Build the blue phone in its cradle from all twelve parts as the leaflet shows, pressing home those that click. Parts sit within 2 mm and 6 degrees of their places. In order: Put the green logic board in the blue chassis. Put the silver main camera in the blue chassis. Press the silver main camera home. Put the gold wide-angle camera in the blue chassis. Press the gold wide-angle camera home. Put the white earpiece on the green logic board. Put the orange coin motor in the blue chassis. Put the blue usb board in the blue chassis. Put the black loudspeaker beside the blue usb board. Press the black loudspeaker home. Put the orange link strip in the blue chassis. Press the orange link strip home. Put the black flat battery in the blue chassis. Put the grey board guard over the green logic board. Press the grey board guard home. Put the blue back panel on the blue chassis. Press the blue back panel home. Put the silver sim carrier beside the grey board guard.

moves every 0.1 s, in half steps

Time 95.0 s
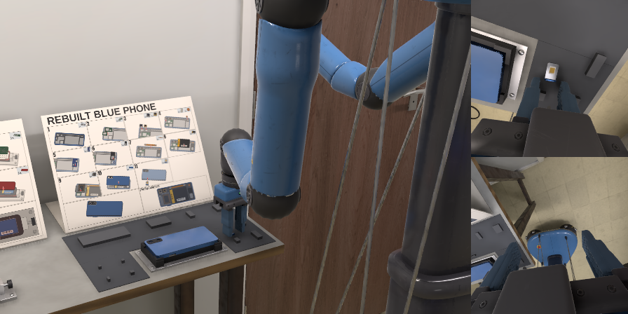C522 R539628658500600500593500537094e585593596 L505686590500600500577500564029e522621512

L500514500
L500514500
L500508500
L500504500
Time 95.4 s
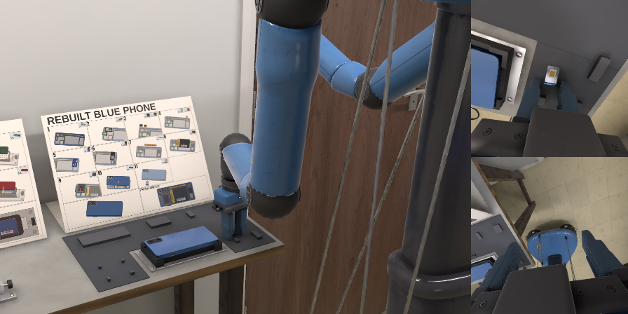C522 R539628658500600500593500537094e585593596 L505689590500600500577500564029e522621512

hold
hold
L500498500500500500481
hold
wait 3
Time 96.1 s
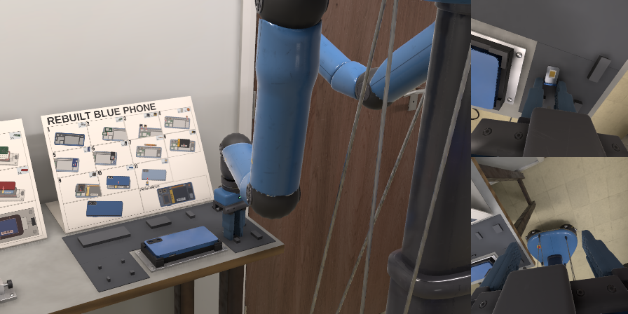C522 R539628658500600500593500537094e585593596 L505689590500600500577500564018e522621512

hold
hold
hold
L500488498
L498474492
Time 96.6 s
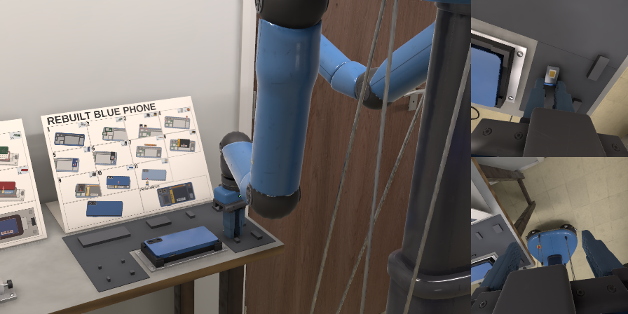C522 R539628658500600500593500537094e585593596 L505687590500600500577500564018e522621512

L491464480500502500500
L482456465500504500500
L472456447500504500500
L465462429500506500500
